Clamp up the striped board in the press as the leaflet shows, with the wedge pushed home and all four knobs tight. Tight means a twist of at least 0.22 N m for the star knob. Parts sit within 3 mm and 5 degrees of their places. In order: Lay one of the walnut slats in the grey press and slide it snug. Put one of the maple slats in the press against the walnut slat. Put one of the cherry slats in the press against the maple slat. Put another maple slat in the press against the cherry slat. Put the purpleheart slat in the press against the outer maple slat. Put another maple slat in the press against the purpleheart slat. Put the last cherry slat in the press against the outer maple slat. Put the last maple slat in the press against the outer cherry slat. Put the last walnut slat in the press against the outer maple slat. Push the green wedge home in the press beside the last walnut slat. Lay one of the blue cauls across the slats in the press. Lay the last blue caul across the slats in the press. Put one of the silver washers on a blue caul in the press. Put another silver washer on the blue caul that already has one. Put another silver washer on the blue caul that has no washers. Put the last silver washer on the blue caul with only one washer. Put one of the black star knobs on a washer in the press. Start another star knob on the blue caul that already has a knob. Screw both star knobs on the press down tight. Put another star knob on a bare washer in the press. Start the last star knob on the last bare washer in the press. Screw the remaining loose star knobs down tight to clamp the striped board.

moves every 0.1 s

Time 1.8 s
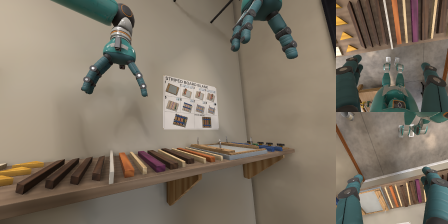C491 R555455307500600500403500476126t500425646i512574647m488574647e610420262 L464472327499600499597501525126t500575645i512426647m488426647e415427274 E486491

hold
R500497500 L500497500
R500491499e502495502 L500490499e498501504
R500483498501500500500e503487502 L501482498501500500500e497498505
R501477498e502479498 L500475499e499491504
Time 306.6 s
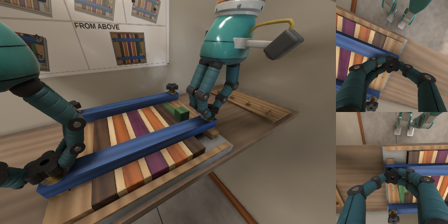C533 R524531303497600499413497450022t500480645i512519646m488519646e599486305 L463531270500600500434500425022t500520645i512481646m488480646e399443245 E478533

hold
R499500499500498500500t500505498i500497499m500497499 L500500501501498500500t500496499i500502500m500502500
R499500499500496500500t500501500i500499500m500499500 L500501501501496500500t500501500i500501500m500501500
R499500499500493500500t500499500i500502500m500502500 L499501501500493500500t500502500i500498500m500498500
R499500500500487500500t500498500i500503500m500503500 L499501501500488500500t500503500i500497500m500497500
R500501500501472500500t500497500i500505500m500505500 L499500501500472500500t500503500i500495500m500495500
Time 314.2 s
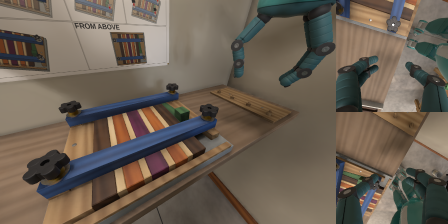C533 R549515309500600499589499455060t500461645i512539646m488538647e619468293 L446516255500600500573500432060t500539646i512462646m488462647e387430220 E478533

R521492505501448500500 L485494487500452500500e492496476
R517494504501458500500 L488494489500461500500e494496479
R511496502500473500500 L492496493500475500500
R506497502500484500500 L496497497500485500500
R504499502500488500500 L497500497499488500500
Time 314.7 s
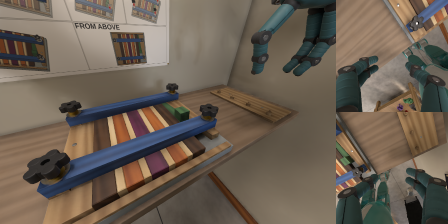C533 R555512311500600500600500508060t500461645i512539646m488538647e625463287 L442513251500600501597500477060t500539646i512462646m488462647e385428211 E478533

R505499501500488500500 L497499497499489500500e505487495
R505498501500488500500 L497498497500489500500e515468493
R505498501501489500500 L497498497500489500500e522460494
R505498501501489500500e501498497 L497498497500489500500e524462494
R505499501500488500500e503493495 L496498497500487500500e529461495
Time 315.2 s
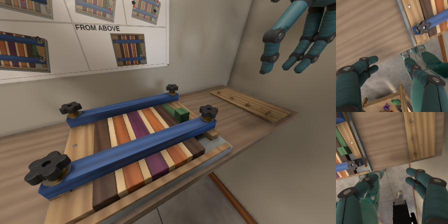C533 R558512311500600500595500532060t500461645i512539646m488538647e627461285 L440513249501600500600499500060t500539646i512462646m488462647e393414207 E478533

R505500501499488500500 L494499495499481500500e533461495
R505496501501489500500 L492495495500477500500e522473489
R505499500500490500500 L492496496500480500500e505493490
R503498501500493500500 L496498498500490500500
hold
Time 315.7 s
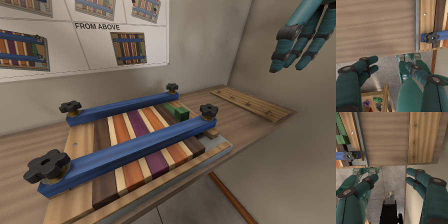C533 R560510312500600500588500548060t500461645i512539646m488538647e629458282 L437511247501600500596499529060t500539646i512462646m488462647e401403204 E478533

hold
hold
hold
hold
hold
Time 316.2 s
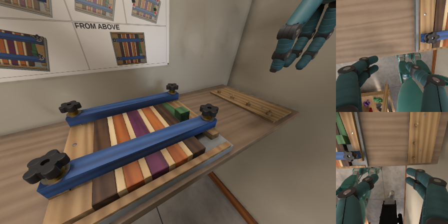C533 R560510312500600500588500548060t500461645i512539646m488538647e628458282 L437511247500600500596500529060t500539646i512462646m488462647e401403204 E478533

hold
hold
hold
hold
hold
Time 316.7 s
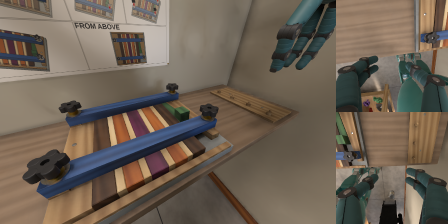C533 R560510312500600500588500548060t500461645i512539646m488538647e628458282 L437511247500600500596500529060t500539646i512462646m488462647e401403204 E478533

done
